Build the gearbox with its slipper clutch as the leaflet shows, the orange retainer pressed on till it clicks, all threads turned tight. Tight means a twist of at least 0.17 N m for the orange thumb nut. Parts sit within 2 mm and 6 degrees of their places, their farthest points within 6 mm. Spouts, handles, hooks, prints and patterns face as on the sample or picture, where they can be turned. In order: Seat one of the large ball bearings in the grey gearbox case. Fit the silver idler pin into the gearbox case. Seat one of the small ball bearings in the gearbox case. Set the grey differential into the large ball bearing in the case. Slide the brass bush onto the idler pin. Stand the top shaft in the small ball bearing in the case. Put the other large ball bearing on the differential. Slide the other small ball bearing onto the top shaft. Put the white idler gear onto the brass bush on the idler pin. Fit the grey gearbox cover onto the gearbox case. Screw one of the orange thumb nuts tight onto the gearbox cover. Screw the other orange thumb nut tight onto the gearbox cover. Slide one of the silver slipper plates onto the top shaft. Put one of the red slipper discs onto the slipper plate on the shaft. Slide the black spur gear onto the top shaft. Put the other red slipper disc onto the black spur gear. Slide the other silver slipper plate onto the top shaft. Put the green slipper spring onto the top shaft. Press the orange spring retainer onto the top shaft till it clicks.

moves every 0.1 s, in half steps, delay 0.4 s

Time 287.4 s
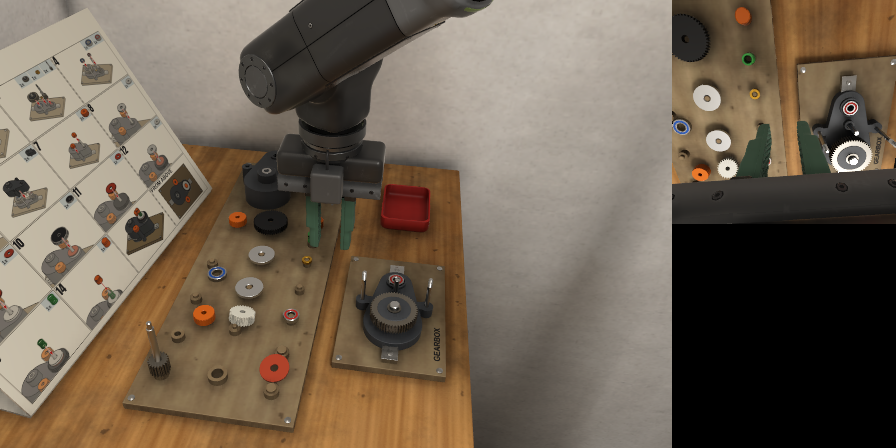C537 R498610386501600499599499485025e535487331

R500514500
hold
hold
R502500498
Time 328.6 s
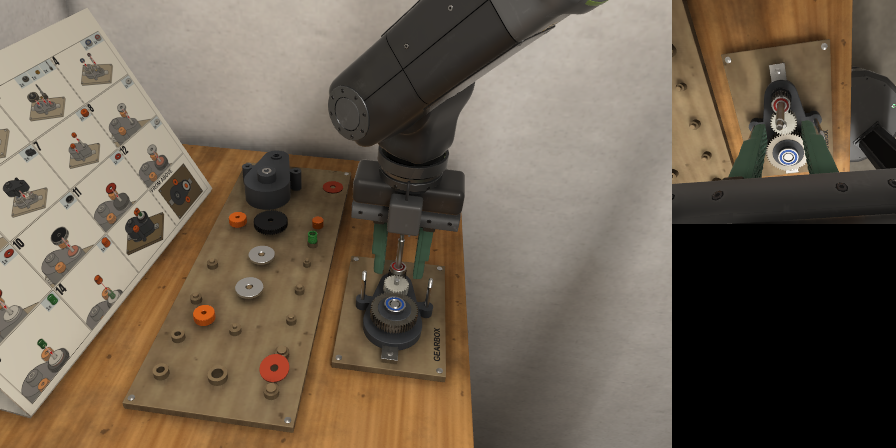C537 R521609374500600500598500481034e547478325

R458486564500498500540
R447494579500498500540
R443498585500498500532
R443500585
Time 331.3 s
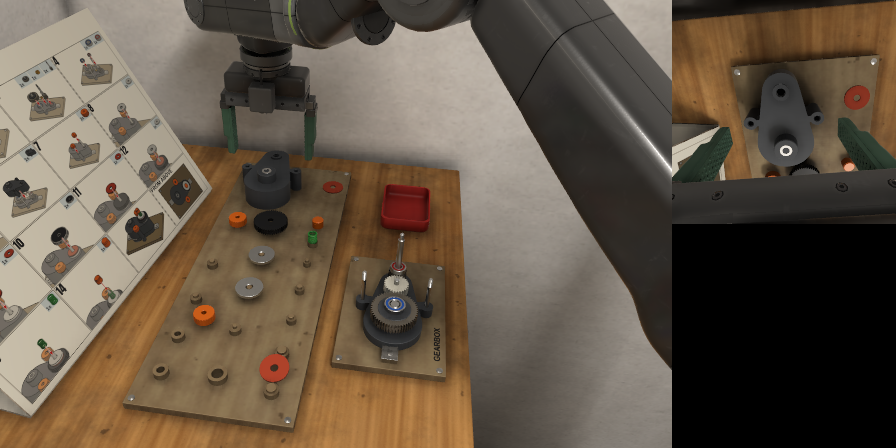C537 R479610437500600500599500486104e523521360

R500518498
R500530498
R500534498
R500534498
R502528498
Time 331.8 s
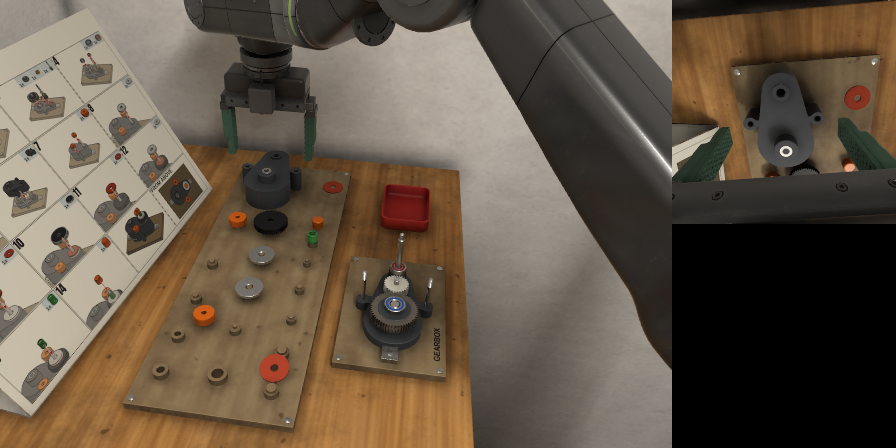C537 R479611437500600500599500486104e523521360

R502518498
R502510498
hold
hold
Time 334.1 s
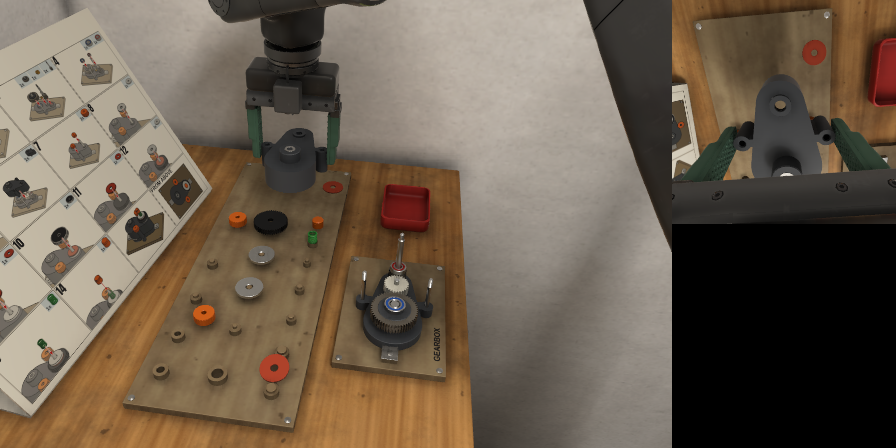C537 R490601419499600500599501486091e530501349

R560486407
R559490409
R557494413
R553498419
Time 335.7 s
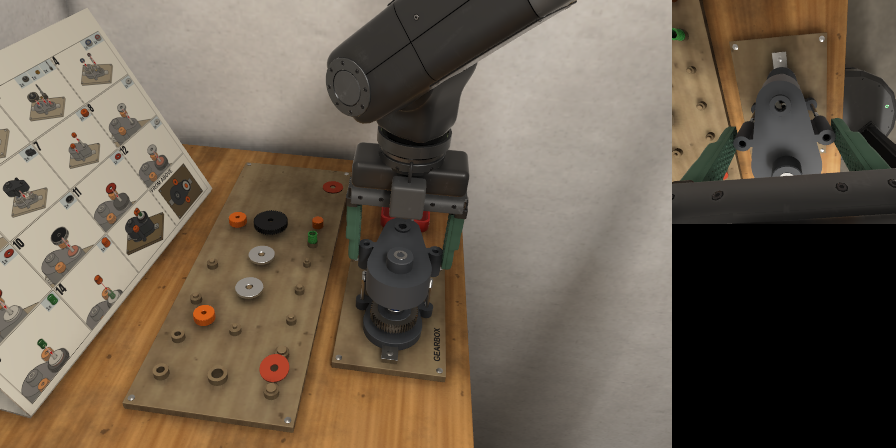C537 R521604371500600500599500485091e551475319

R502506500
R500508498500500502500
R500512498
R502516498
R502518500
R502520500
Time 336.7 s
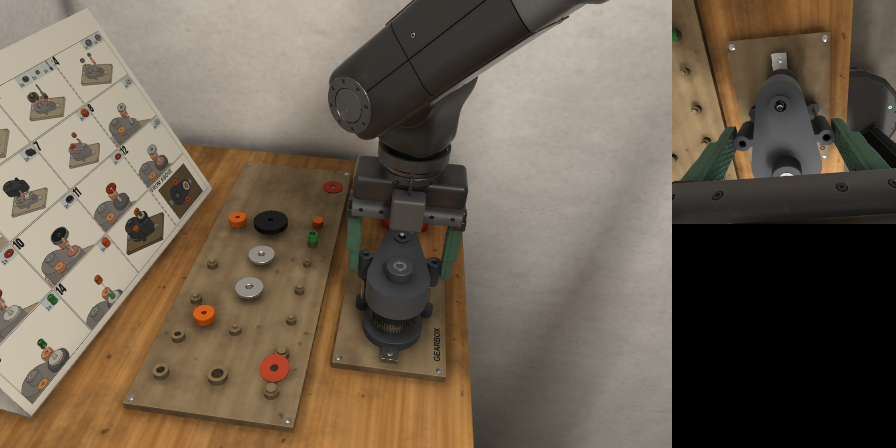C537 R521608372500600500599500485091e549476322

R502518498
R502516498
R502512500
R500506500
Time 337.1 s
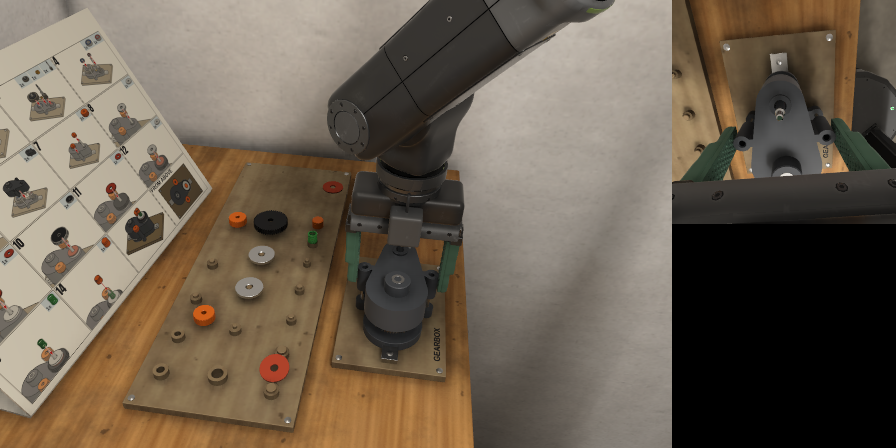C537 R521613372500600500599500485091e546479325

R500502498
hold
hold
hold
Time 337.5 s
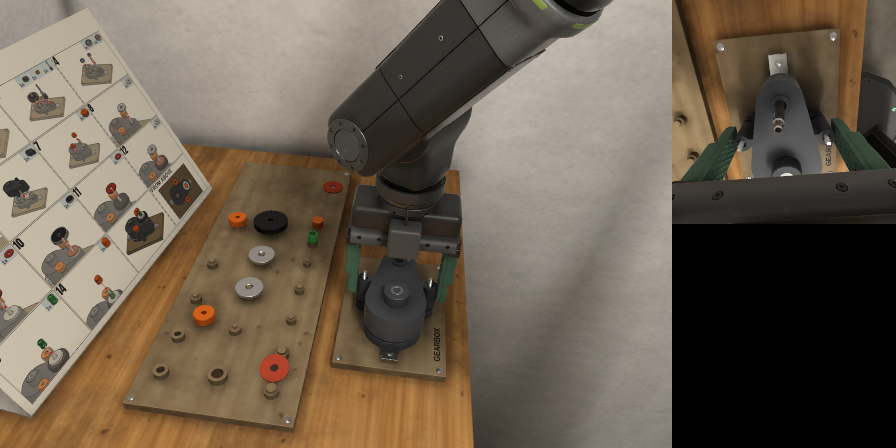C537 R521617372500600500599500485091e544480327

hold
R502498500500500500510
R502498500500500500508
hold
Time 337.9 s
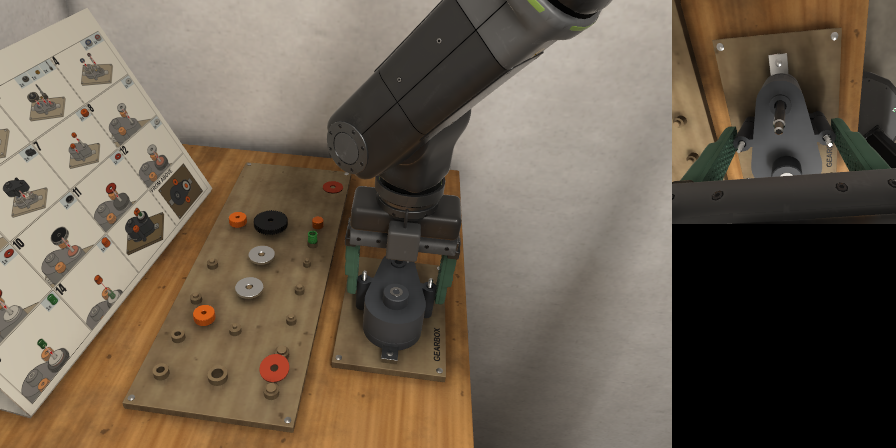C537 R521617372500600500599500485091e543481327

hold
hold
hold
R500496498
R500486498
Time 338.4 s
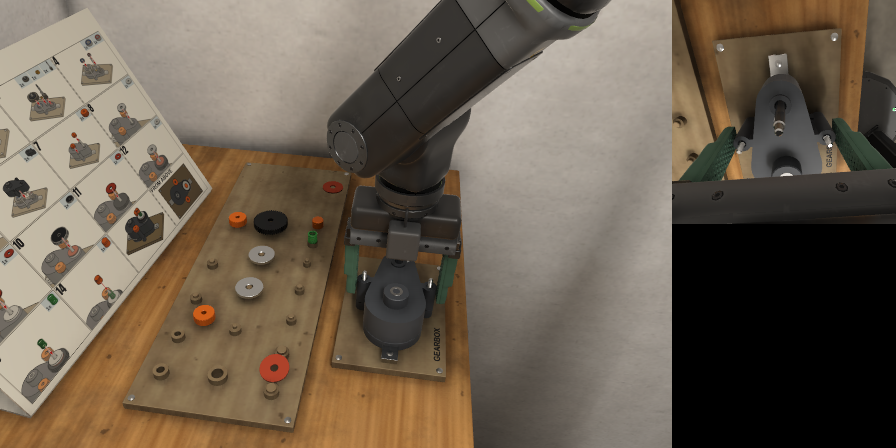C537 R521617372500600500599500485101e543481327

R502470498
R502446498
R502428498500500500460
R500428498500500500460
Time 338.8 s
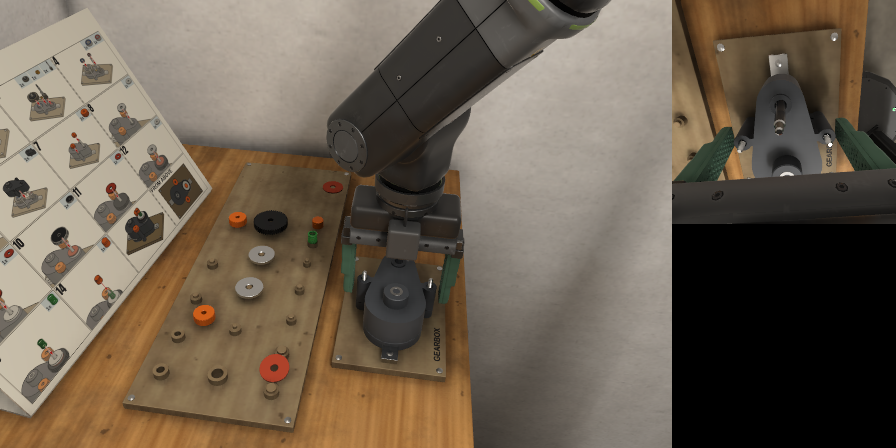C537 R521617372500600500599500485099e543480327

R494442498500498500460
R468462496500494500460
R438478494500490500463
R412494491500486500500
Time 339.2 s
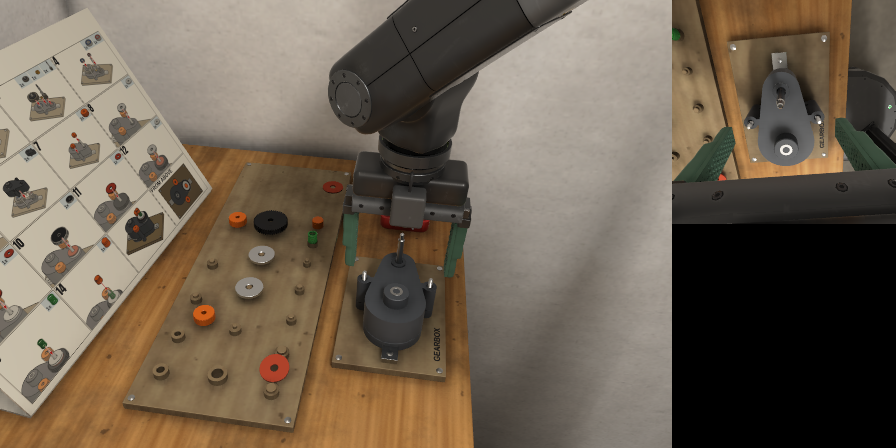C537 R521605371500600500599500485099e550476321

R399504488500484500500
R393512488500482500500
R395518488500482500500
R397524488500482502500
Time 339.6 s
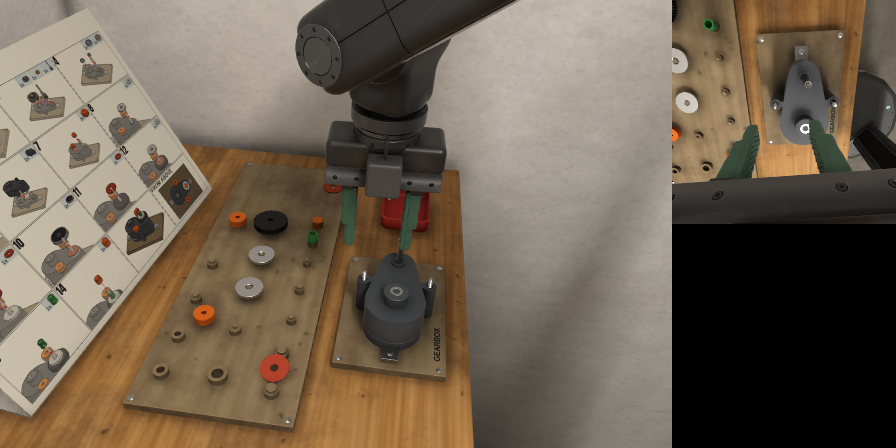C537 R511597371500600500600500490038e551474316

R399532488500482502500
R406540491500484502500
R418548491500484500500
R442550493500486502500
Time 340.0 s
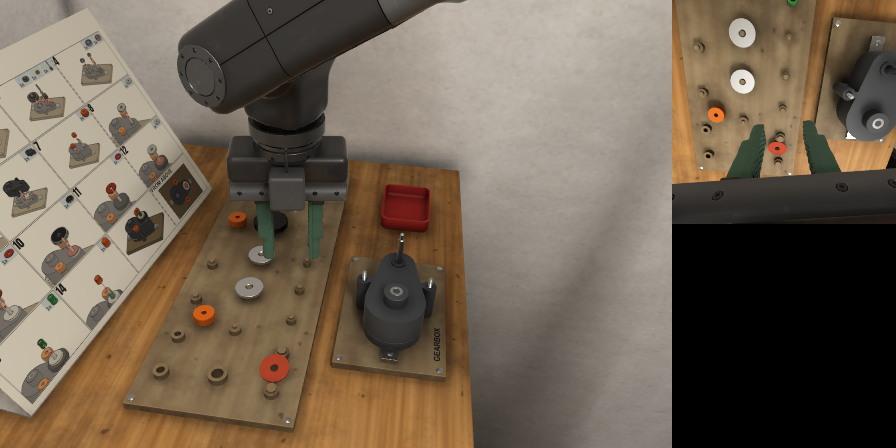C537 R488601368500600500600500504037e538480318

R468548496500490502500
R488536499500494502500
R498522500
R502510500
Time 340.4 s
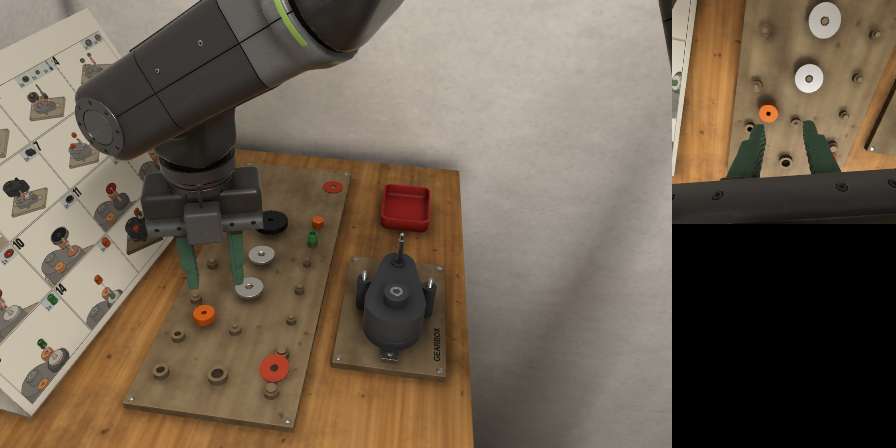C537 R467612366500600500598500517037e520492320

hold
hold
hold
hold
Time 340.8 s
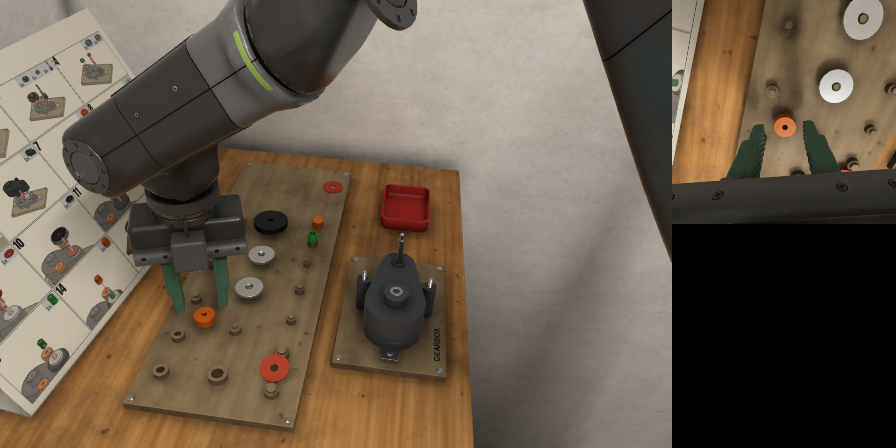C537 R465617366500600500598500520037e517495322

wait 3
R506494492
R509490484
R514488471500504500500
R516490461500506500500
R516494459500506500500
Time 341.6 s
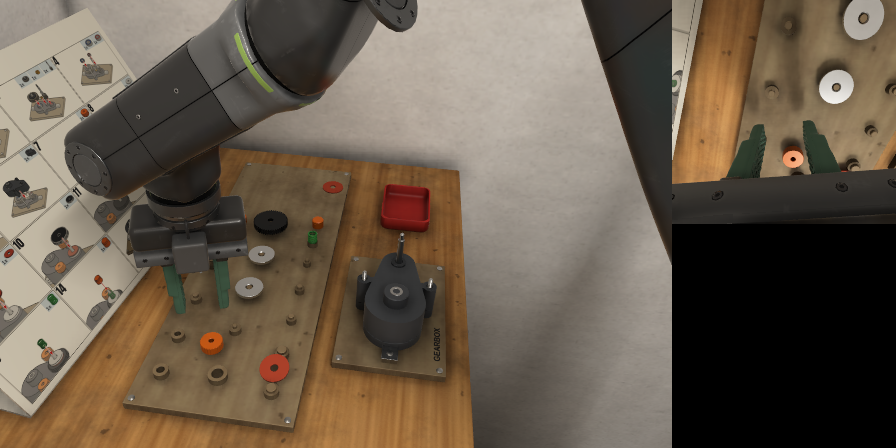C537 R465618366500600500598500520037e517495322

R514500467
R509508481500502500500
R504510492
R502506498
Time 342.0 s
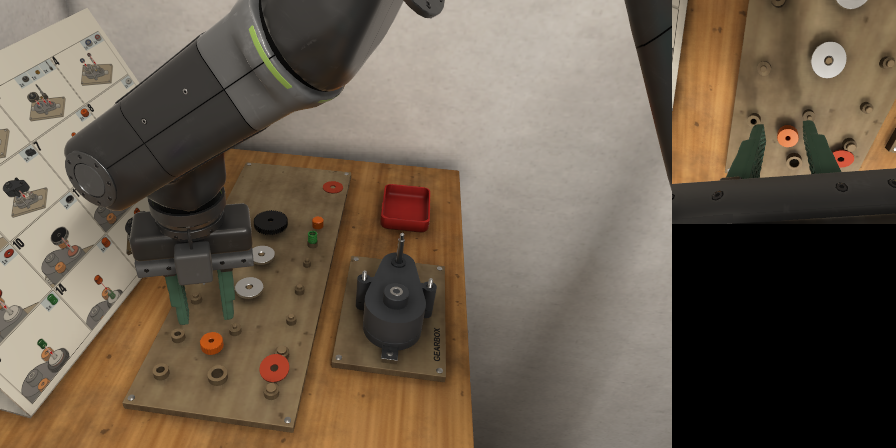C537 R468616359500600500599500517037e519492318

hold
hold
hold
R504506500
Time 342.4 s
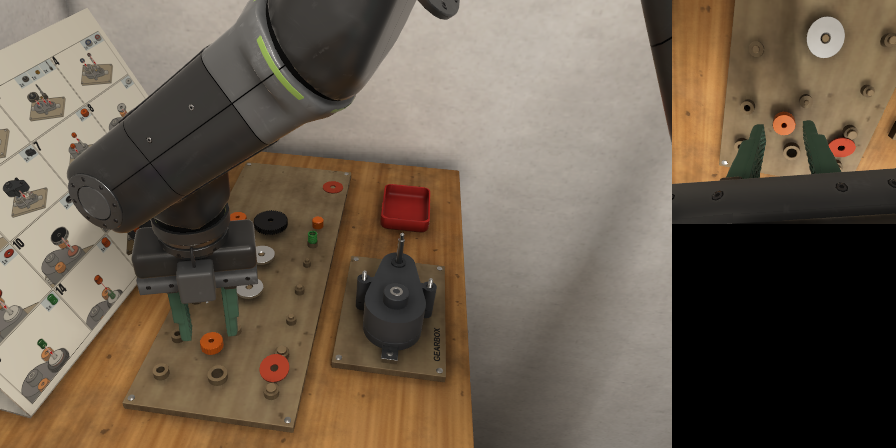C537 R469617356500600500599500516037e519491316

R504514500
R502518500
R502518500
R502514498
R502508498
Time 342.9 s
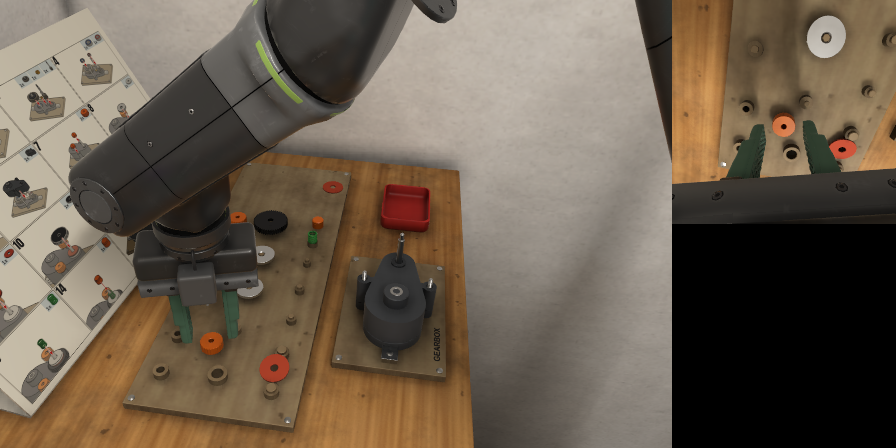C537 R469619356500600500599500516037e518491316

hold
hold
R504498500500500500464
hold
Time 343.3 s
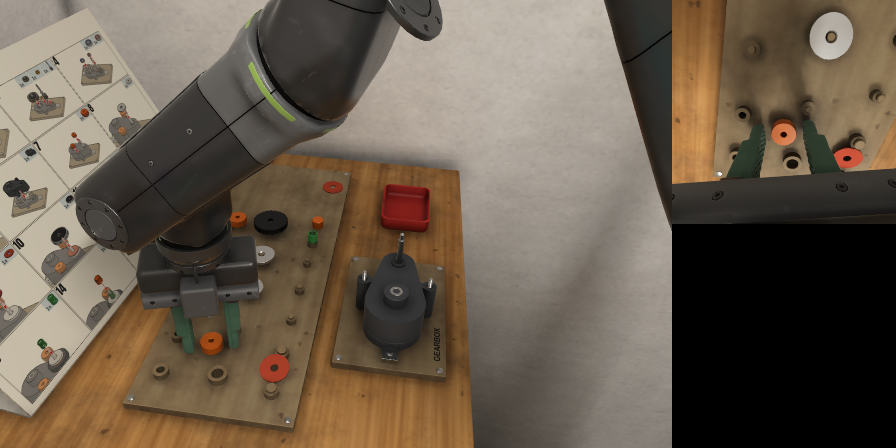C537 R469622356500600500599500516037e516494317

hold
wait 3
R502496500
R502486500
R504474500
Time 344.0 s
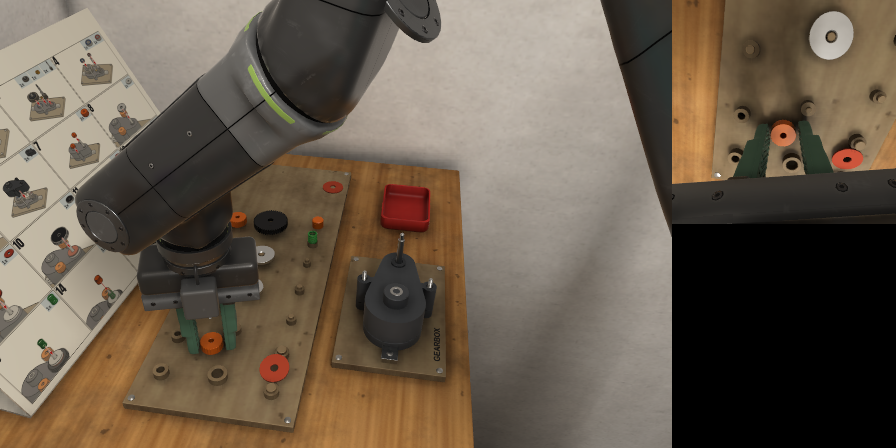C537 R469623356500600500599500516024e516494317

R510458501500490500500
R518448505500478500500
R529450512500470500500
R541460516500466500500
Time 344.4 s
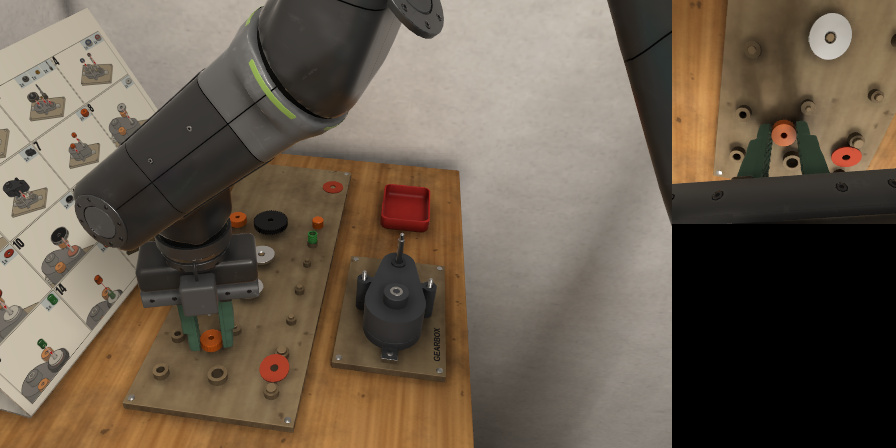C537 R469621356500600500599500516024e517493317

R551468519500464500500
R555474519500464500500
R557478519500464500500
R557482521500464500500
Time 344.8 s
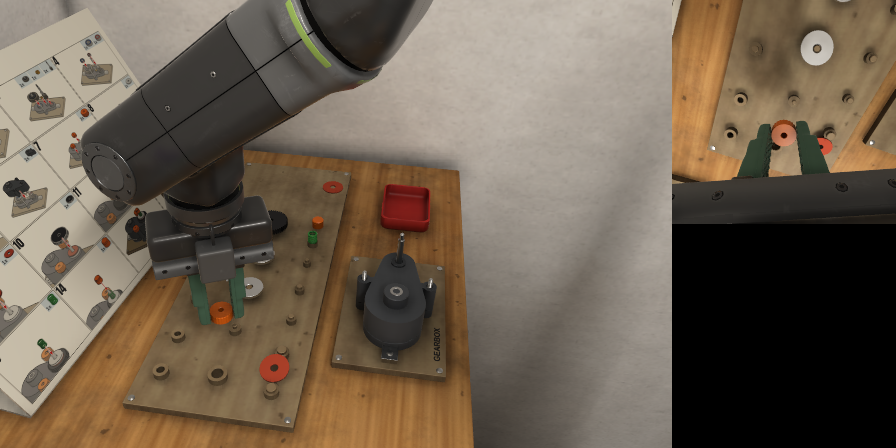C537 R474611358500600500595500532024e523488316

R557486523500466500500
R559488521500466500500
R559492521502464500500
R559494521502464498500
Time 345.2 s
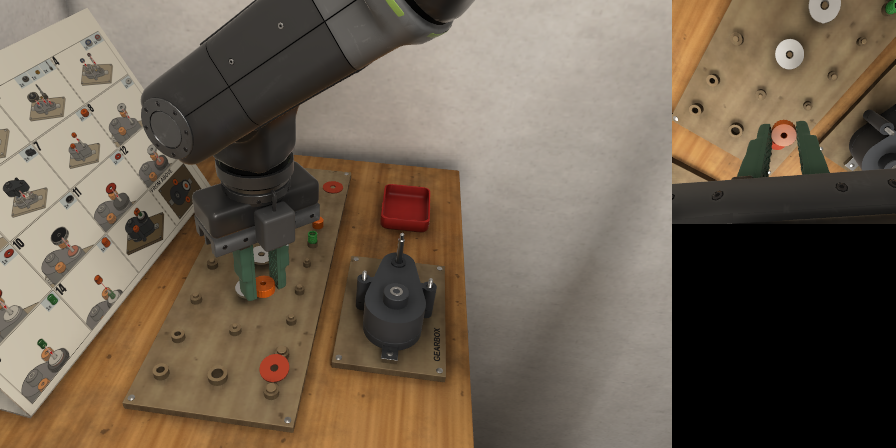C537 R485606362500600500582500557024e532482316

R559496523500466498500
R557500523500466500500
R553506519500468500500
R545512515500470500500
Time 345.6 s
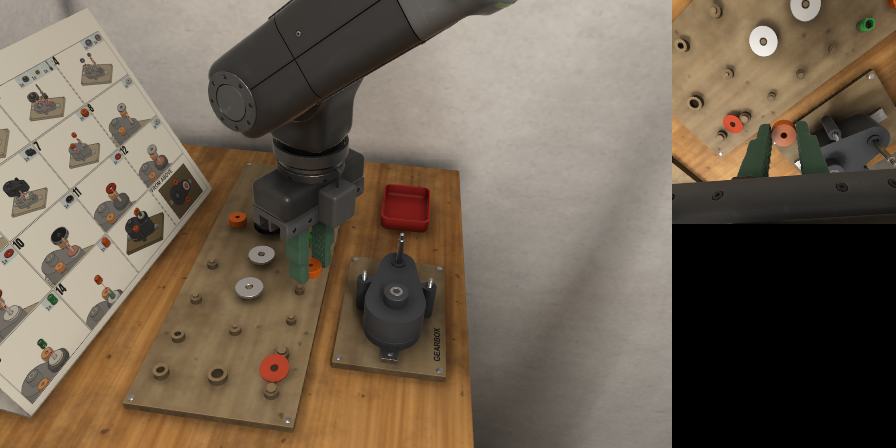C537 R497604367499600500564500577024e539479318

R529514510500480500500
R514516505500490500500
hold
hold
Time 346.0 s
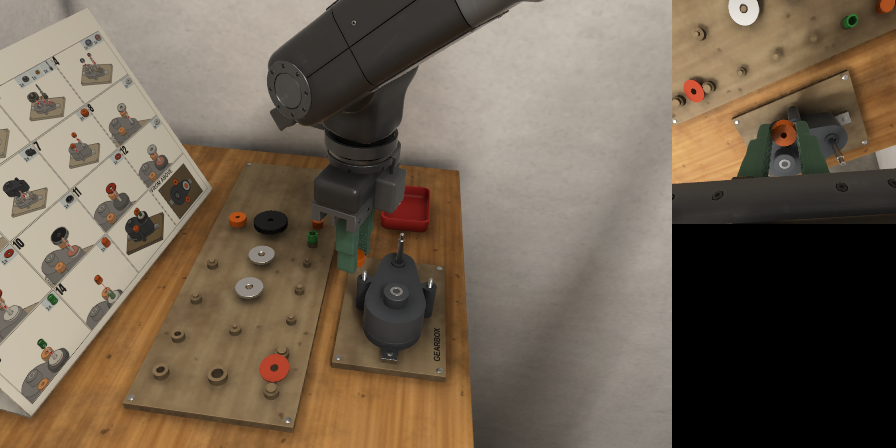C537 R509605372500600500543500590024e544478320

R500498498502500500500
hold
hold
hold
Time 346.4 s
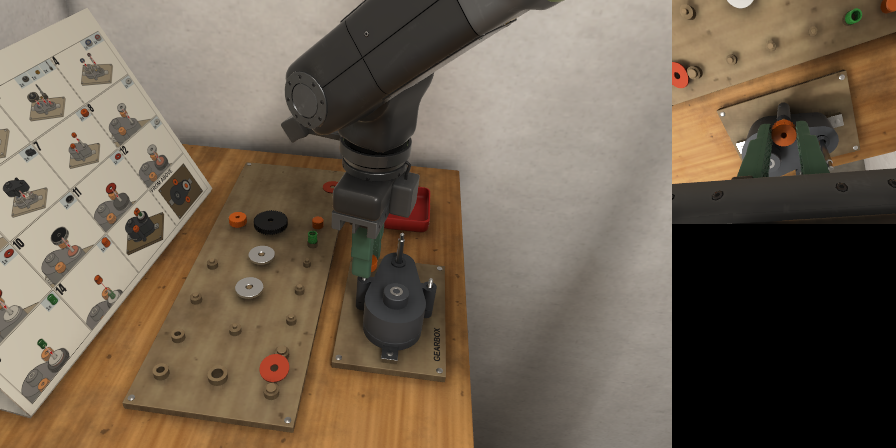C537 R512608373500600499537501593024e544478323

hold
R502500498
R502502498
R502504498
R502508498
R502510500
R502512500
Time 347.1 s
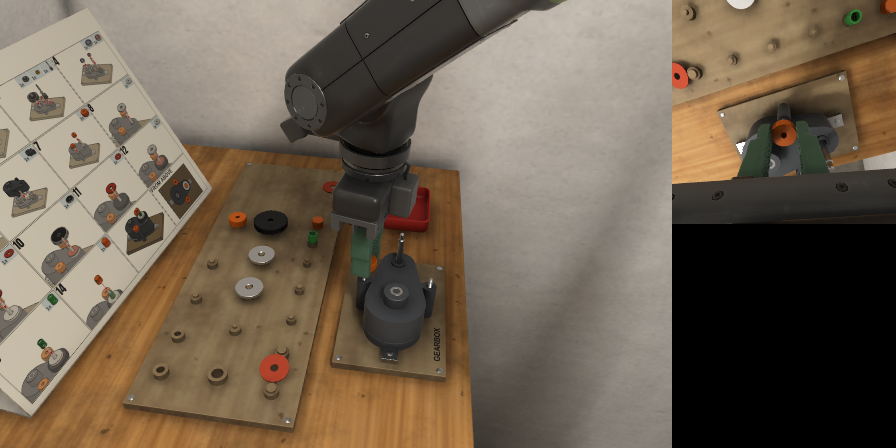C537 R511608373500600500537500593024e544478322

R502510498
R502506498
hold
hold
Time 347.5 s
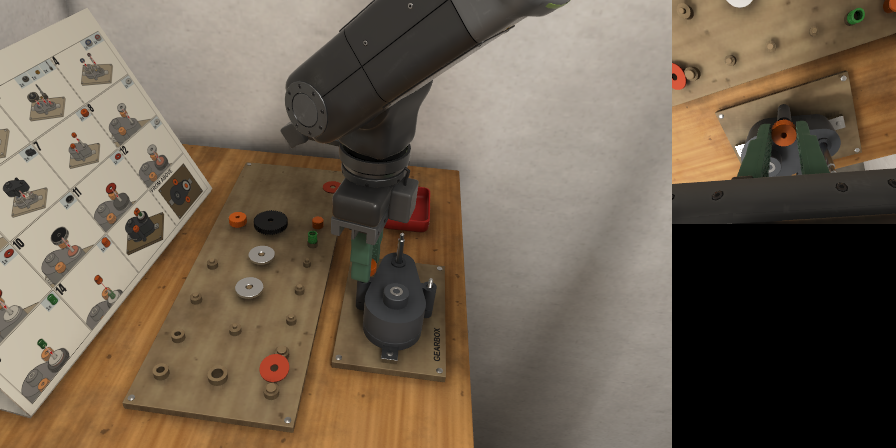C537 R511609373500600500537500593024e543479323

R502500498500526500500
R502500498500556500500
R502500498500580500500
R502500500500596500500
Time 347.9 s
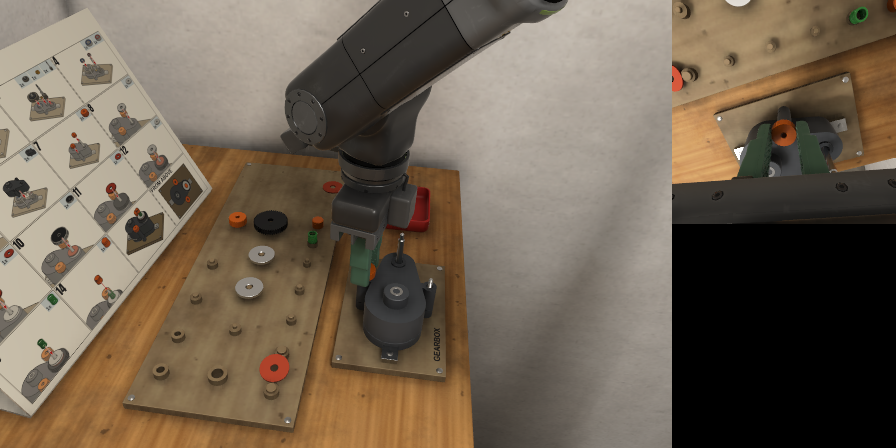C537 R511611373500600500537500593024e542480324

R502500500500602500500
R502500500500604500500
R502500500500606500500
R502500500500606500500
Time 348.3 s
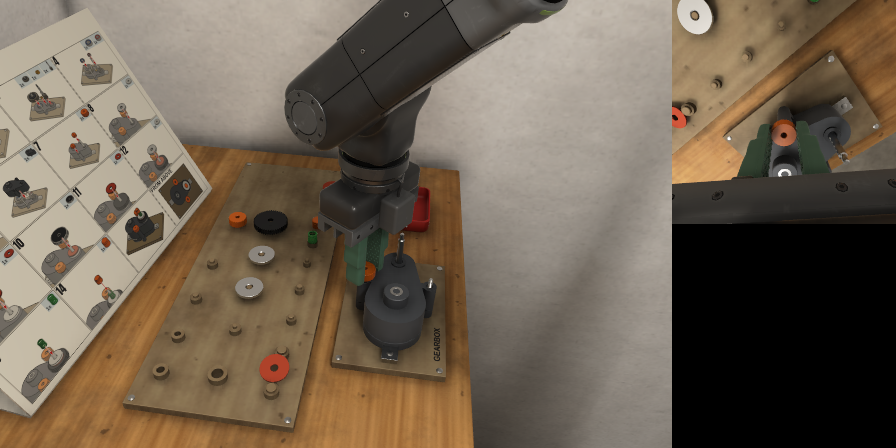C537 R511611373500600500574500567024e542480324

R502500498500604500500
R502500498500604500500
R502500500500606500500
R502500500500606500500
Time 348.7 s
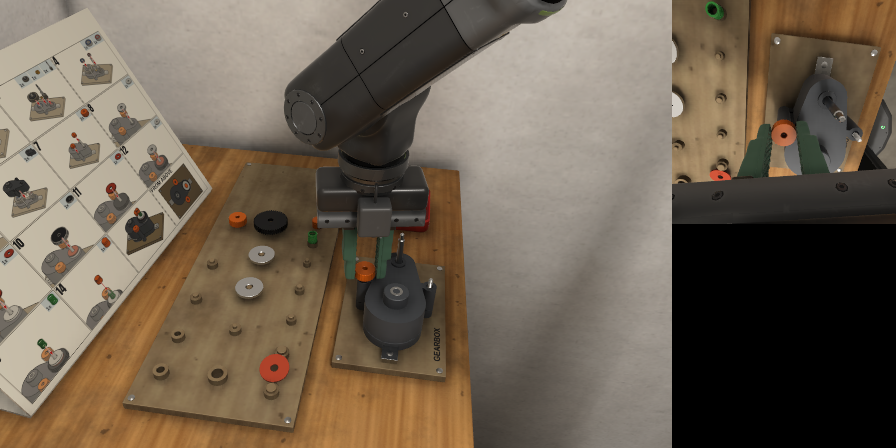C537 R511611373500600500600500495024e542480324

R502500500500604500500
R502500500500604500500
R502500500500606500500
R502500500500602500500
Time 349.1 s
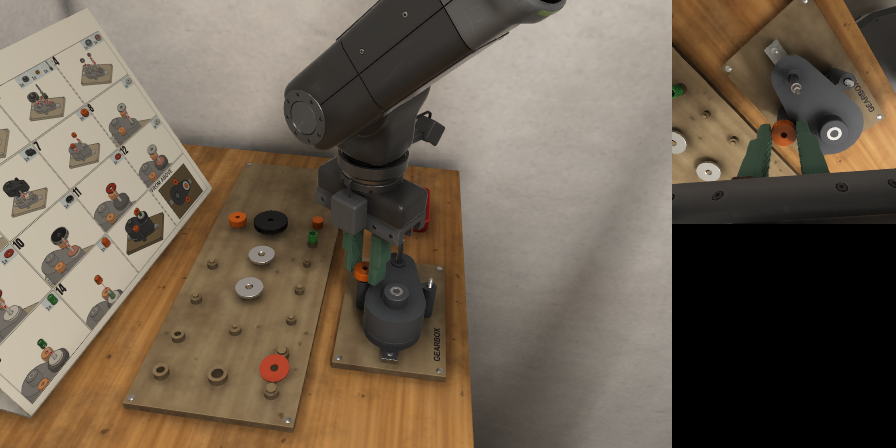C537 R511611373500600500567500426024e542480324

R502500500500588500500
R502500500500568500510
R502500500500538500508
hold
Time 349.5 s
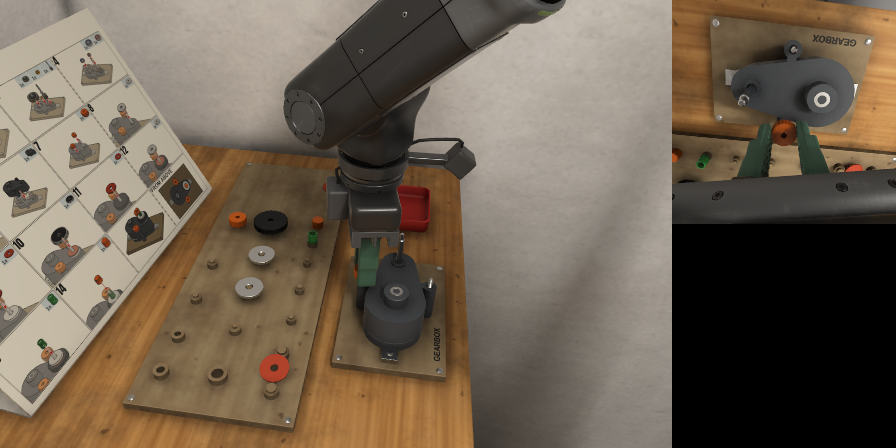C537 R511611373500600500495500400024e542480324

hold
R502498498500496500500
R502498498500474500500
R502498498500446500500
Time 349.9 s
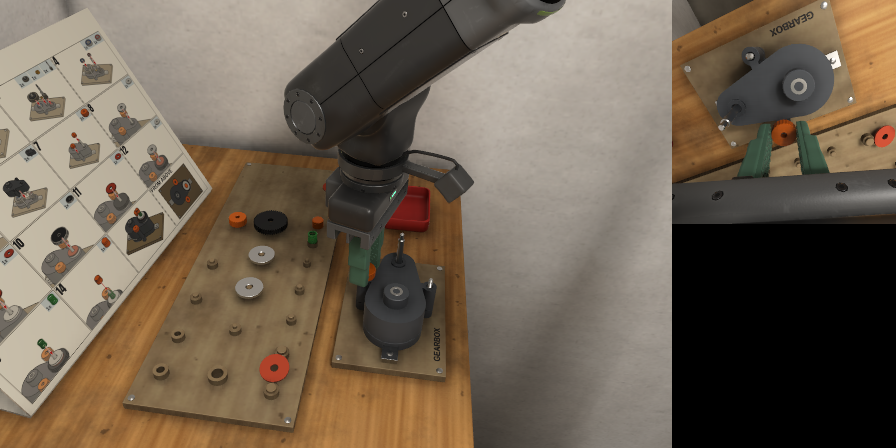C537 R511611373500600500455500410031e542480324

R502500498500418500500
R502498498500400500500
R502498498500394500500
R500498498500392502500
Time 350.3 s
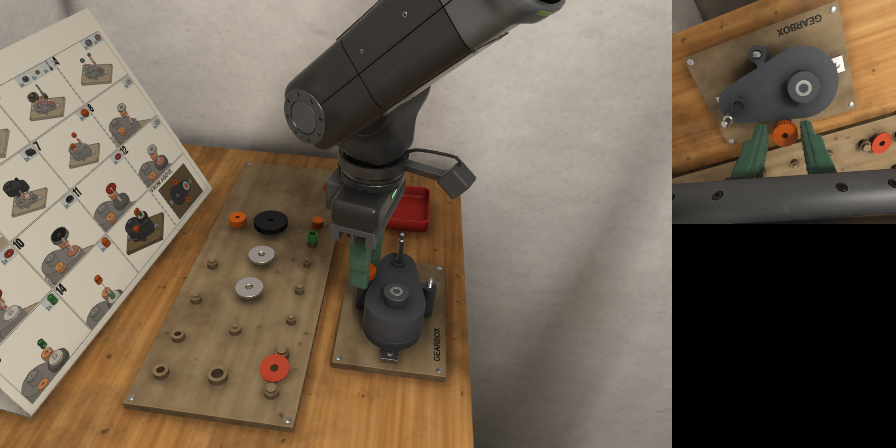C537 R512611373500600500468500405032e542480324

R500500498500392502500
R502500500500392500500
R502498500500392500500
R502498498500392500500
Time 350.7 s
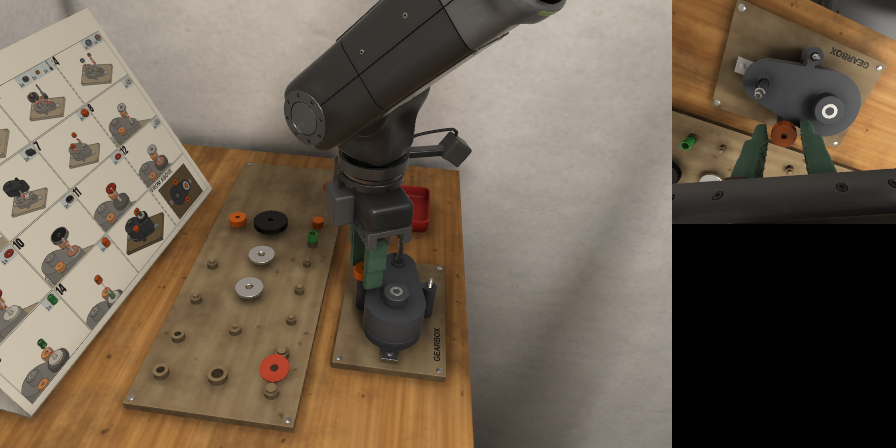C537 R512611373500600500540500408032e542480324

R502498498500392500500
R502500498500392500500
R502500498500392500500
R502498498500392500500
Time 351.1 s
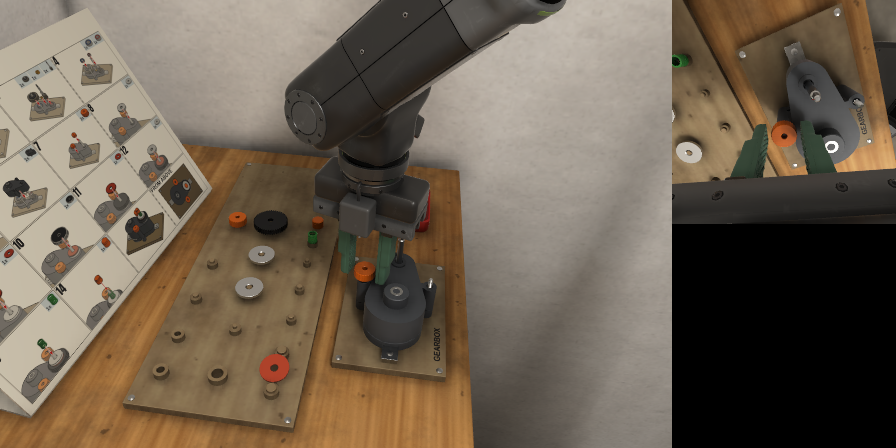C537 R511611373500600500594500466032e542480324

R502498498500392500500
R502498500500392500500
R502498500500392500500
R500498498500392500500
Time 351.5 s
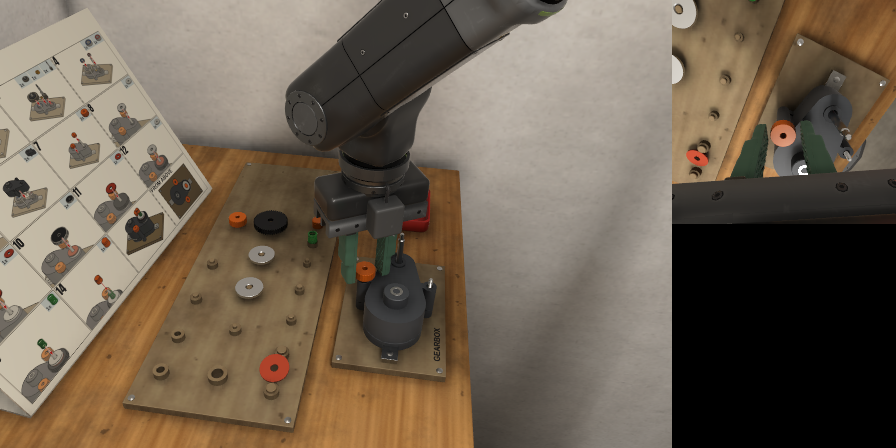C537 R512611373500600500589500545032e542480324

R500500498500392500500
R502500498500392500500
R502498500500392500500
R502498500500392502500
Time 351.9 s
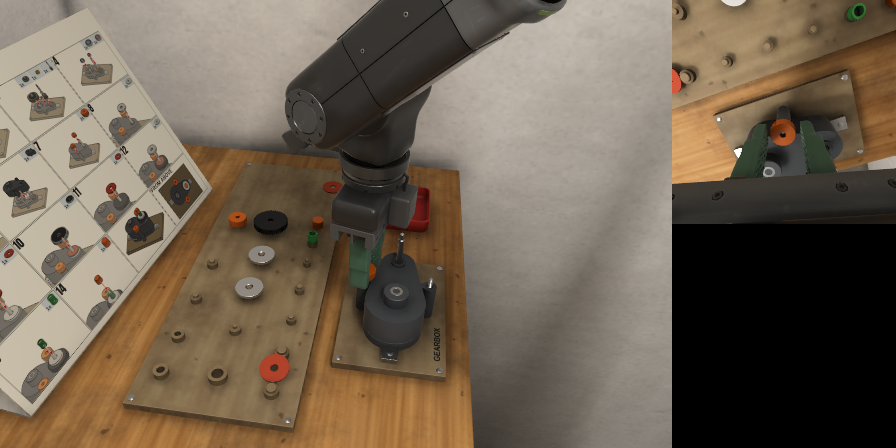C537 R512611373500600500529500596032e542480324

R502498498500392502500
R502498498500392500500
R500498498502392500500
R500500498500392500500
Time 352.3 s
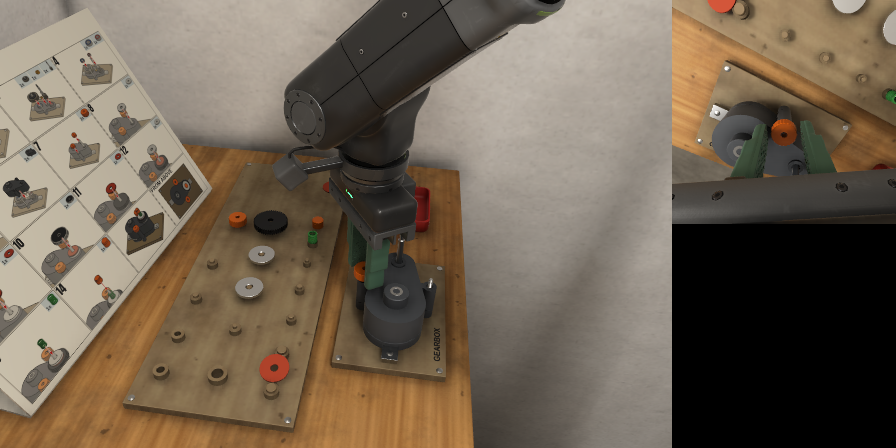C537 R511611373500600499442500582032e542480324

R502500498500392500500
R502498500500394500500
R502498500500410500500
R502498498500430500500
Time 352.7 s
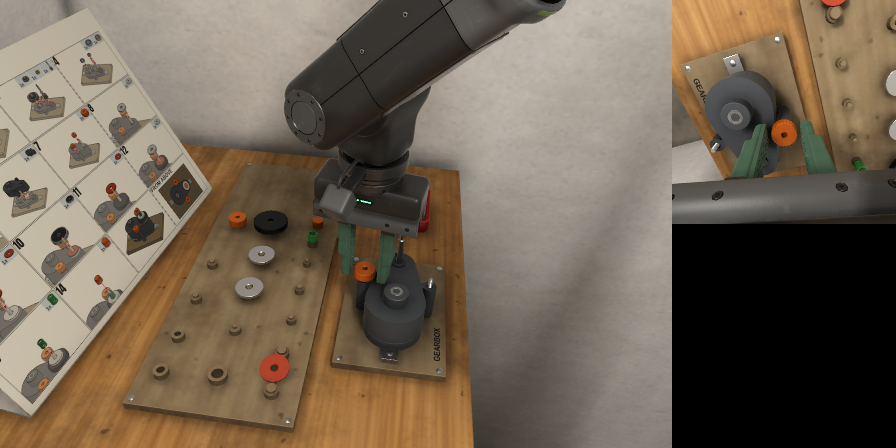C537 R511611373500600500403500524032e542480324

R502500498500462502500
R502498498500488502500
R502498500500498500500
R502498498500500500468
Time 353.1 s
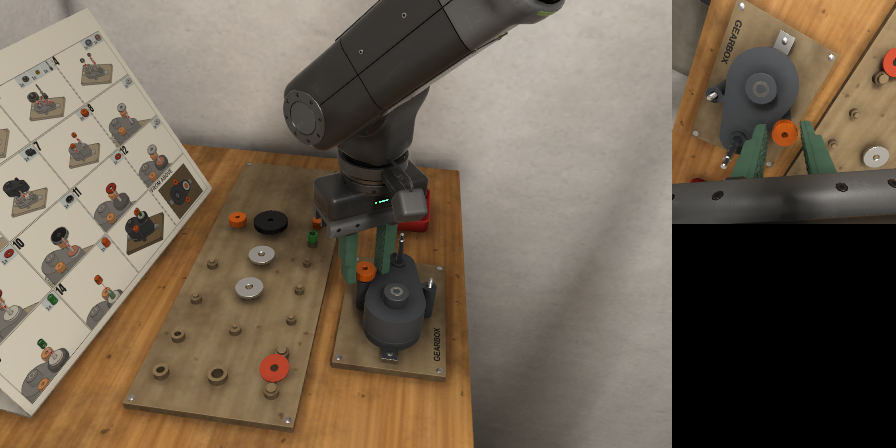C537 R512611373501600500414501449032e542480324

hold
hold
hold
R502500500
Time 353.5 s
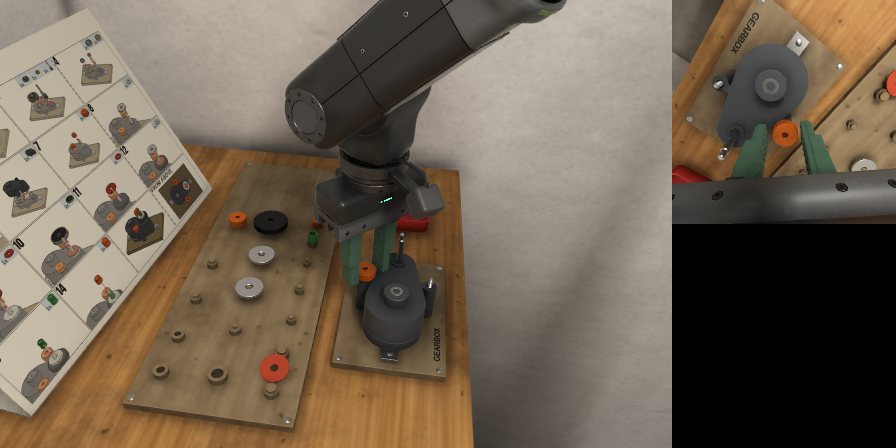C537 R512611373500600500417500444032e542480324

hold
hold
hold
R502500500500526500500
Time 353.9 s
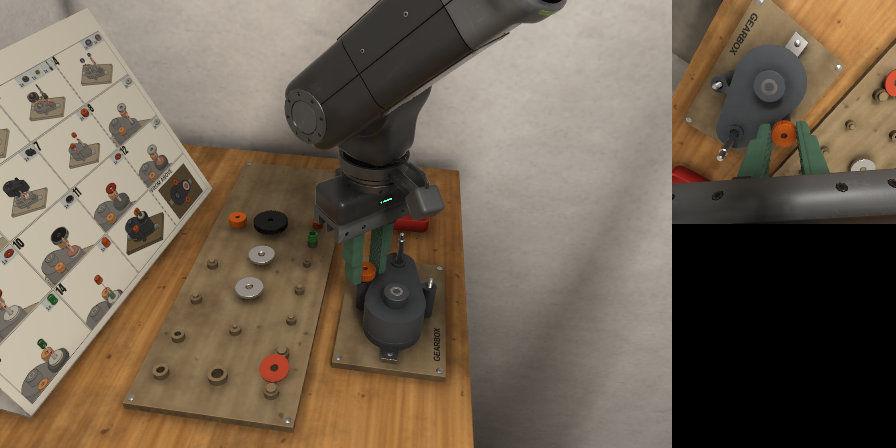C537 R511611373500600500417500445024e542480324

R502500500500558500500
R502500500500582500500
R502500500500600500500
R502500500500608500500
R502500500500608500500
R502500500500608498500
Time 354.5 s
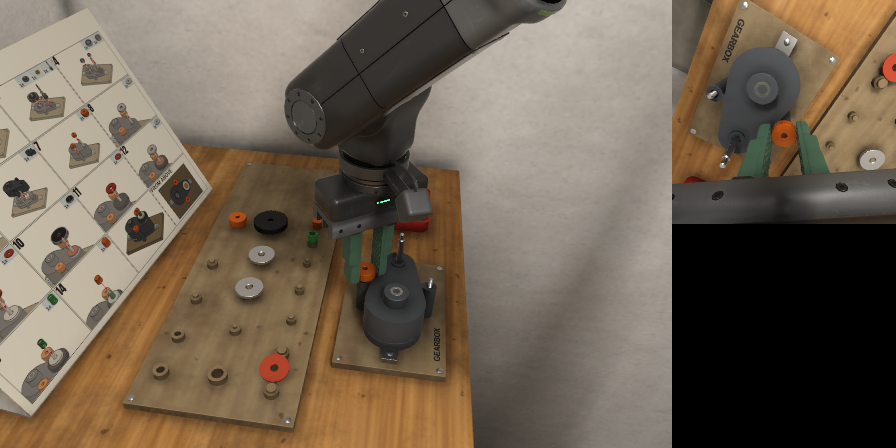C537 R511611373500600500407500463024e542480324

R504500500500610500500
R504498500500610500500
R504498500500608498500
R504498500500608500500
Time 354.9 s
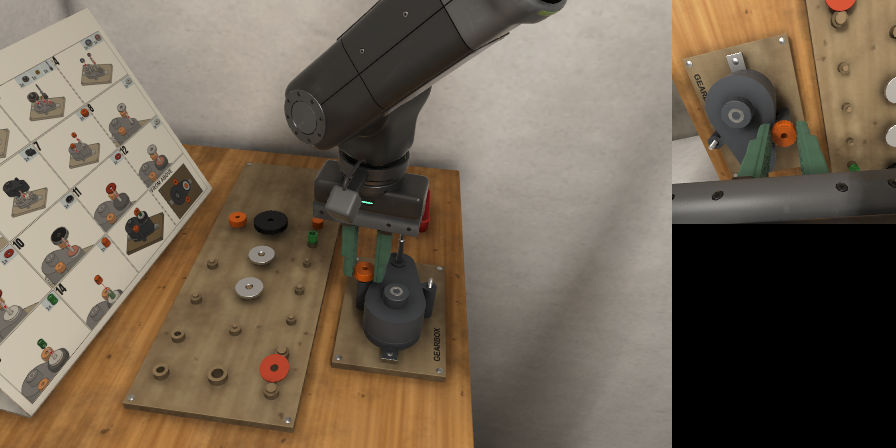C537 R511611373500600500407500538024e542480324

R504498500500608500500
R504498500500608500500
R504498498500610500500
R504498498500610500500
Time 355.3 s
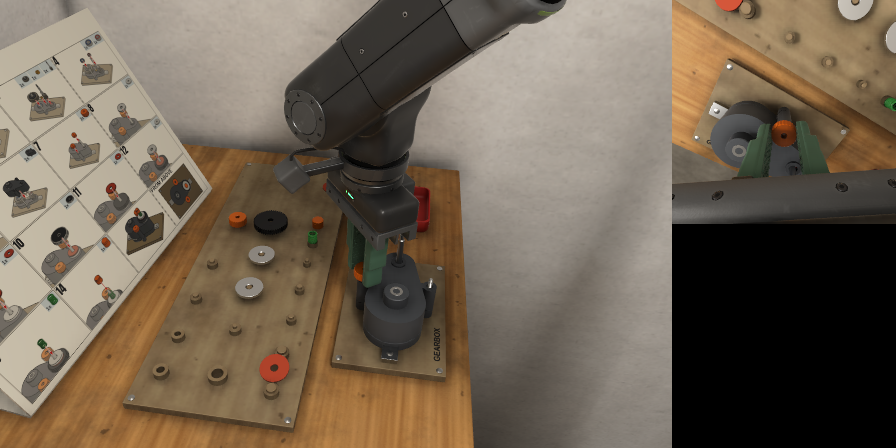C537 R511611373500600500464500593024e542480324

R504498498498608500500
R504498498498608500500
R504498498500610500500
R504498498500610500500
